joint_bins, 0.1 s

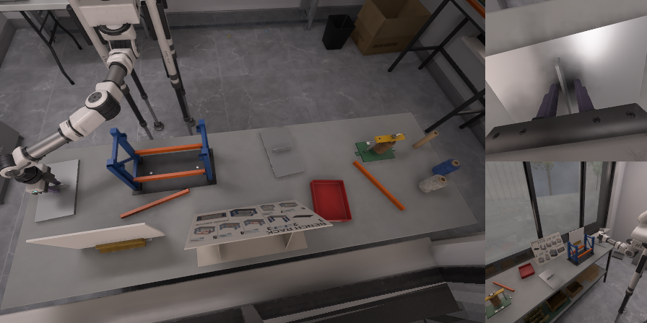R joints 4 94 102 63 81 82 22, 772 -372 28, 0 0 -100, -100 -4 0, 29. Torso joints 689. Base. Camera 1233 310 981, -42 13 -90, 20 98 5

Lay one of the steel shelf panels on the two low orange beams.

128 128 128 128 128 128 128 0 128 128 128 128
